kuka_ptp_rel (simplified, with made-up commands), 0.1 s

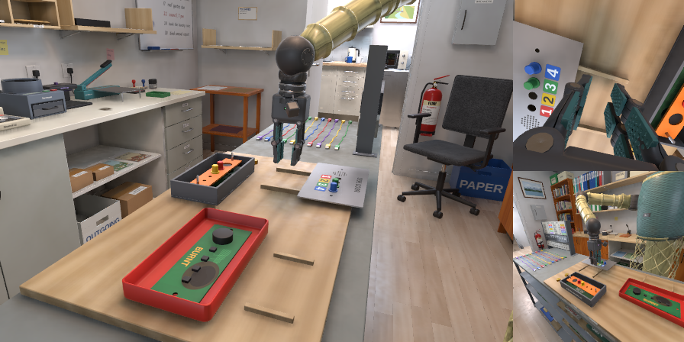R joints 99 29 61 106 91 64 -33, 685 -33 109, 1 0 -100, 95 32 1, 31. Torso joints 743. Camera 235 671 367, 57 -74 -34, -78 -62 3

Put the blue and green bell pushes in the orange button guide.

PTP_REL {A1 -0.05, A2 1.97, A3 -0.02, A4 3.22, A5 -1.74, A6 0.36, A7 1.72}
SET_torso({t1 0.9})
